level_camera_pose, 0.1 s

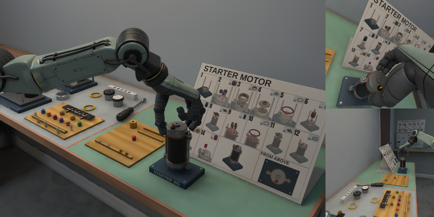R 35 427 800, 0 100 -3, 90 1 44, 62, tips 19 15 149, 31 96 150, 8 97 150, -14 48 80. Base. Camera 580, 0 42 91, 100 1 0
R509607450500600497590501544062t500500500i500500500m500500500r500500500 B500500500

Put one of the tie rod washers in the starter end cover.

Ri500501500m500501500
